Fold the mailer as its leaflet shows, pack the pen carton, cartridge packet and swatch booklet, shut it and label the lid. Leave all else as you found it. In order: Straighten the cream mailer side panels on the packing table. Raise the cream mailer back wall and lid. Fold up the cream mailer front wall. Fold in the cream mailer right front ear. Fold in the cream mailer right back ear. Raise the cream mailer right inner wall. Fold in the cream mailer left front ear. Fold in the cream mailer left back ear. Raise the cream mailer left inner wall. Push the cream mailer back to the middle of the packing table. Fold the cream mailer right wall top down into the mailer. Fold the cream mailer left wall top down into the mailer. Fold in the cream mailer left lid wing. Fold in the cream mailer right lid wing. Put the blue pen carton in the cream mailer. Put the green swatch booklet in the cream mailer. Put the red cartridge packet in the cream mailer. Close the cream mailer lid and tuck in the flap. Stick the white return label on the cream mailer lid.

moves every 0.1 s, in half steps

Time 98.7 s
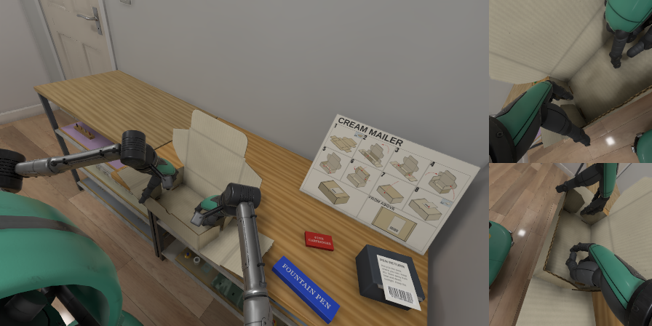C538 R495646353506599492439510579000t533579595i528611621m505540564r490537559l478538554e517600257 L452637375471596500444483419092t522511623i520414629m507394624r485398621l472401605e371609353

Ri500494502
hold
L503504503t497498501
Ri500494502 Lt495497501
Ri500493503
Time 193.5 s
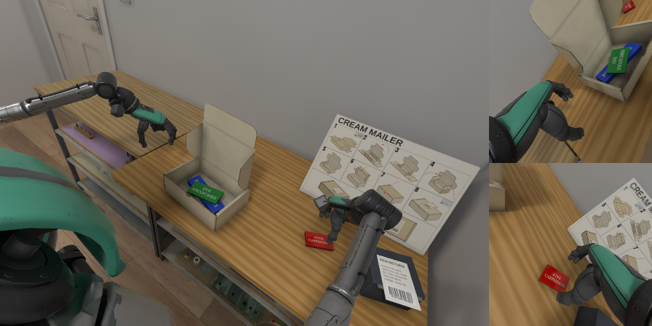C538 R575631351500600498513502599074t515502624i524591625m506591625r490540566l479539560e522589263 L443620414504600501408504461068t515495624i524412626m506412625r490460566l479461559e343593374

R500564500500496500500
R499568502
R499554502
R500536500
R500522500
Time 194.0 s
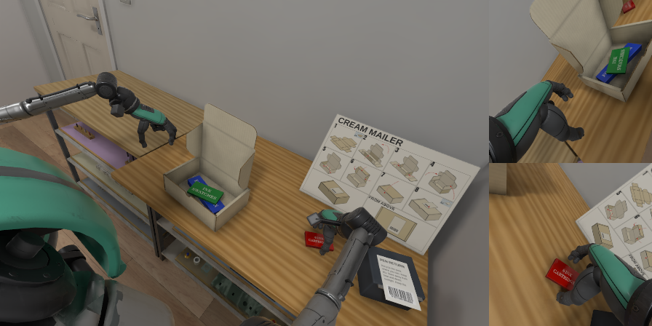C538 R575646351499600498511502599074t515502624i524591625m506591625r490540566l479539560e520592266 L443620414504600501408504461068t515495624i524412626m506412625r490460566l479461559e343593374

R500510500
hold
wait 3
Rt500505500i500497500m500497500
R501500498t500508500i500495500m500495500
Ri500495500m500495500
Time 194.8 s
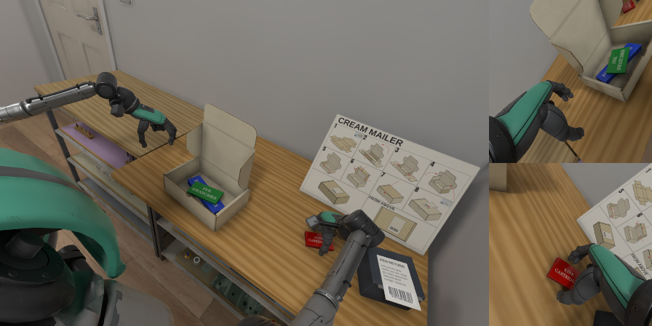C538 R575647351500600498511502599067t515506624i524588625m506589625r490540566l479539560e520592266 L443620414504600501408504461068t515495624i524412626m506412625r490460566l479461559e343593374

R500500500t500506500i500495500m500495500
Rt500506500i500495500m500495500
Ri500495500m500495500
Rt500504500i500495500m500495500
Rt500504500i500495500m500495500
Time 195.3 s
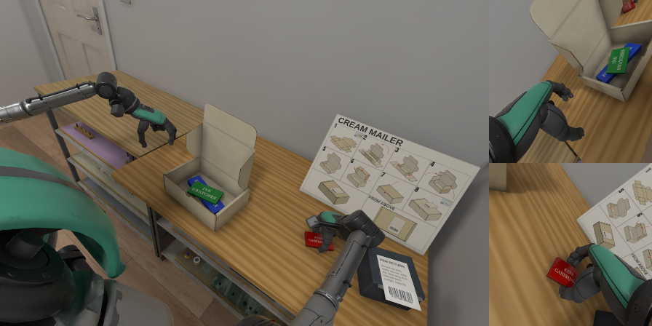C538 R575647351500600498511502599052t515514624i524581625m506581625r490540566l479539560e520592266 L443620414504600501408504461068t515495624i524412626m506412625r490460566l479461559e343593374

Rt500504500i500495500m500495500
Ri500495500m500495500
Rt500499500i500495500m500495500
Rt500502500i500499500m500499500l500500499
Rt500508499i500498499m500499499r500501499l500501498
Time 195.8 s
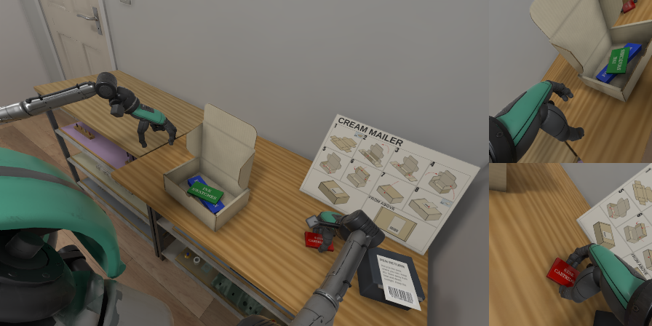C538 R575647351500600498511502599046t515515624i524576626m506576625r490540566l479539560e520592266 L443620414504600501408504461068t515495624i524412626m506412625r490460566l479461559e343593374

Rt501514499i499497500m500498499r500500497l501500497
Rm500496499l501500497
Ri499494500m500494499r500500497l501500497
Ri500493499m500493499r500500497
Rl500500498
Rt500511498r499500497l500500498
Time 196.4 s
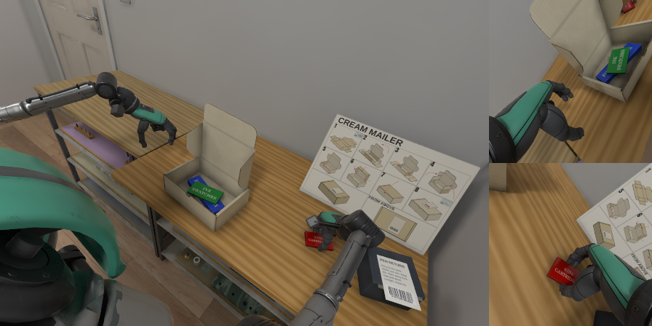C538 R575647351500600498511502599043t515518625i524576626m507576625r491540561l479539555e520592266 L443620414504600501408504461068t515495624i524412626m506412625r490460566l479461559e343593374

hold
Rr500501497l500501498
R498498499
R498482499
R500462500t501512498r499501499l500501499
R500436500
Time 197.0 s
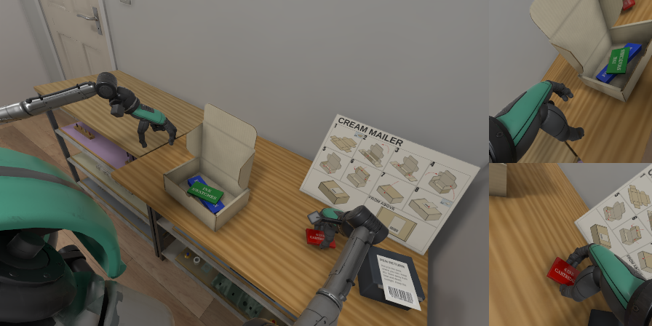C538 R575642351500600498511502599043t515518624i524576625m507576625r490541557l479541552e520592265 L443620414504600501408504461068t515495624i524412626m506412625r490460566l479461559e343593374

R491420498
R459428494500508500500r500501499l500501499
R424448490500514500500
R402466486502518501500
R394478484500520503500
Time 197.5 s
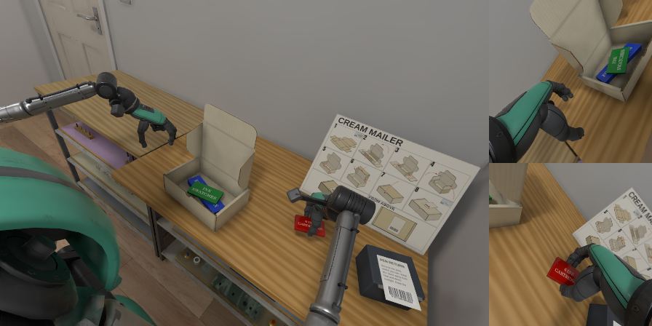C538 R559626348501600499522501597043t515518624i524576625m507576625r490542556l478542551e520592253 L443620414504600501408504461068t515495624i524412626m506412625r490460566l479461559e343593374

R391484485499522502500
R390486486499522502500 L500500500
R390486486500520503500
R391484485500520503500
R391484485499520502500
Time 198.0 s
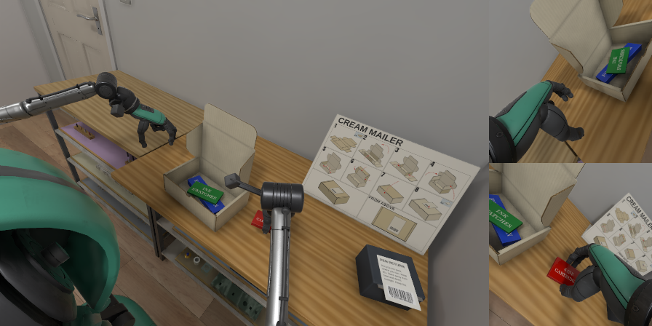C538 R529622344500600499542501591043t515518624i524576625m507576625r490542556l478542551e513596242 L443620414504600501408504461068t515495624i524412626m506412625r490460566l479461559e343593374

R393486489499520502500
R394490507499518502500
R399494531499516502500
R407498553500514500500
R413502565500512500500
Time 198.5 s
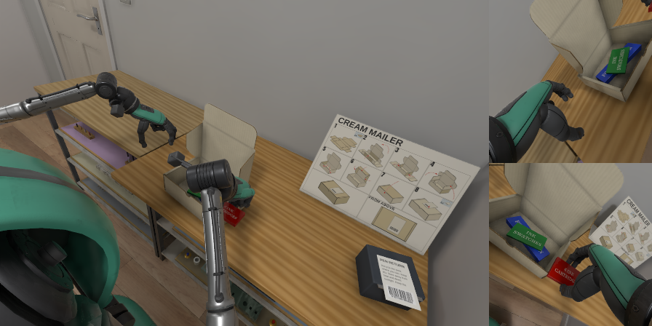C538 R502620351499600499556501583043t515518624i524576625m507576625r490542556l478542551e505605252 L443620414504600501408504461068t515495624i524412626m506412625r490460566l479461559e343593374

R415504569499510502500
R414502570500508500500
R414502570500508500500t502512498i499494499r500501499
R424504570500510500500
R469510577
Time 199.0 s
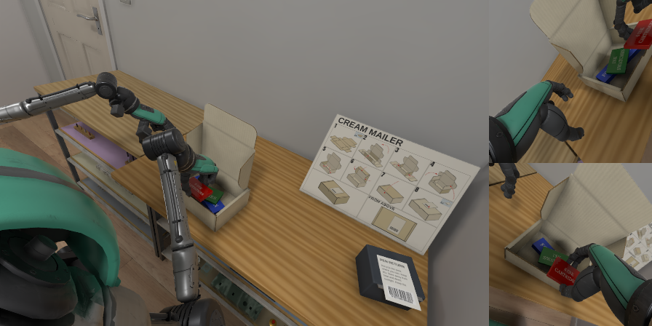C538 R481621371499600498563502578043t516518624i524576625m507576625r490543556l478542551e493610278 L443620414504600501408504461068t515495624i524412626m506412625r490460566l479461559e343593374

R515520582e514474558
R535542572e526474535
R536558552e510490513
R521560526e498504496
R508554506e498508486
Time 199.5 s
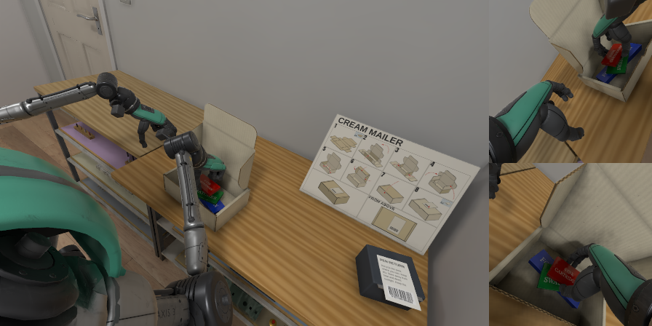C538 R487634385499600498563502578043t516518624i524576625m507576625r490543555l478542551e495607287 L443621414504600501408504461068t515495624i524412626m506412625r490460566l479461559e343593374

R504540498
R504524498
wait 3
Rt500506499i500497499m500497499
Rt500499500i500499500m500499500
Ri500501500m500501500
Rt500499500i500502500m500502500
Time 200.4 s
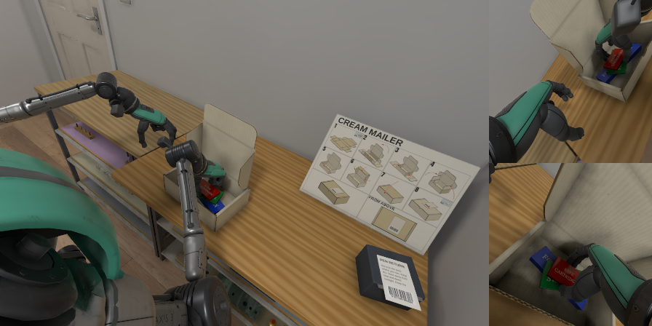C538 R487638385499600499563502578046t516516624i524577625m507576625r490543555l478542551e494608285 L443620414504600501408504461068t515495624i524412626m506412625r490460566l479461559e343593375

Rt500499500i500503500m500503500
Rt500497500i500503500m500503500
Rt500492500i500506500m500506500r500499504l500499503
Rt499491500
Rt499495500r500498507l501498506
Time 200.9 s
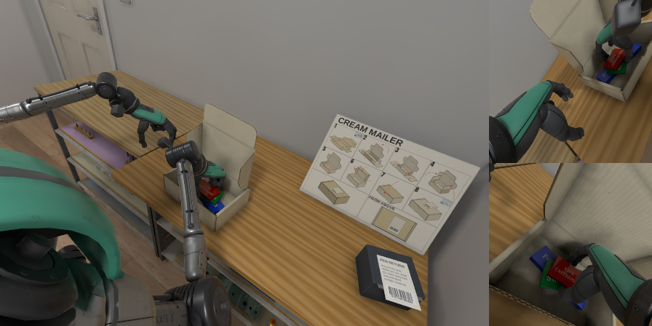C538 R487638385499600499563502578058t516510624i524583625m507583625r490542558l478541553e494608285 L443620414504600501408504461068t515495624i524412626m506412625r490460566l479461559e343593375

Rt499499500r500499504l500499503
Rl500500503
Rt500501500r500500502l500500502
R498484499
R498458499r500500502
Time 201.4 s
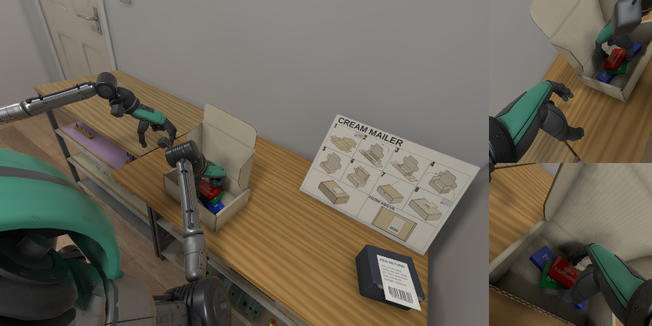C538 R487637385499600499563502578060t515509624i524584625m507584625r490541564l478540558e495608285 L443620414504600501408504461068t515495624i524412626m506412625r490460566l479461559e343593375

R493438490r500500502l501500501
R482430471
R473440449
R472462428l500499501
R492480418500492500500
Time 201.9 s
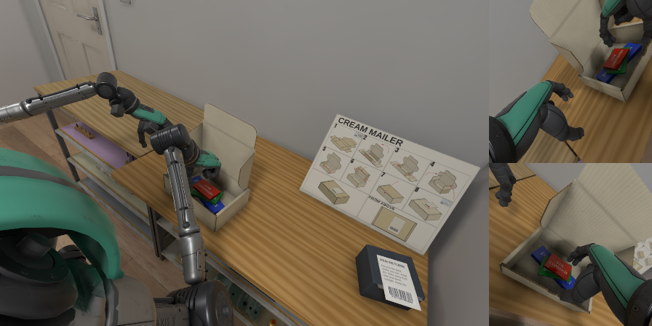C538 R482622375499600499563501578060t515509624i524584625m507584625r490541566l479540559e496608282 L443621414504600501408504461068t515495624i524412626m506412625r490460566l479461559e343593375

R531492420501484498500e543496417
R560498428501478498500
R574500433501474498500
R576500437503474500500
R576500440503474500500
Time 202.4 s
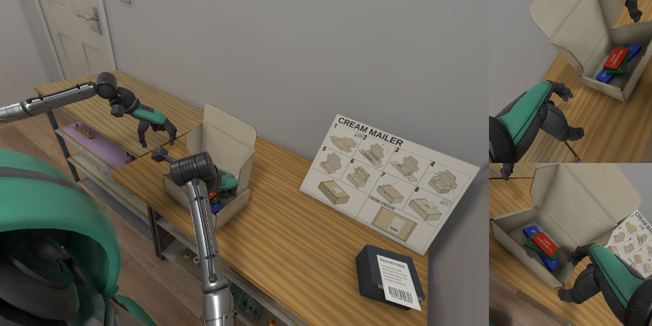C538 R495621357501600501548498588060t515509624i524584625m507584625r490541566l479539560e508603256 L443620414504600501408504461068t515495624i524412626m506412625r490460566l479461559e343593374

R579498449501474498500
R587496465501476498500
R594494479503476500500
R596492490503476500500
R575492497503482500500
